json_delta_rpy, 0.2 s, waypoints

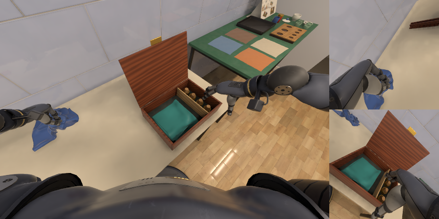R 403 -220 222, 0 0 -100, 71 71 1, 96, tips 15 -13 123, 21 106 124, 4 106 125, -13 106 122, -28 105 102. L 358 478 158, 0 0 -100, -98 -19 0, 0, tips 16 -36 126, 21 -49 125, 7 -48 126, -13 -47 121, -28 -49 109. Base. Head 0 57. Camera 120 0 623, 54 0 -84, 0 -100 0

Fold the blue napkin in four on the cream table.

{"right": {"thumb": {"thumb_x": 0.0, "thumb_y": -0.1, "thumb_z": 0.1}, "index": {"index_x": -0.3, "index_y": 0.1, "index_z": 0.0}, "middle": {"middle_x": -0.1, "middle_y": 0.2, "middle_z": 0.0}, "ring": {"ring_x": 0.1, "ring_y": 0.2, "ring_z": -0.1}, "little": {"little_x": 0.4, "little_y": -0.1, "little_z": 0.2}}, "left": {"position": {"x": -12.9, "y": -7.9, "z": 30.9}, "thumb": {"thumb_x": 3.4, "thumb_y": -35.9, "thumb_z": -17.0}, "index": {"index_x": -1.3, "index_y": 17.2, "index_z": -7.7}, "middle": {"middle_x": -1.7, "middle_y": 9.8, "middle_z": -5.1}, "ring": {"ring_x": 0.0, "ring_y": -0.4, "ring_z": 0.0}, "little": {"little_x": 0.1, "little_y": -0.3, "little_z": 0.0}}}
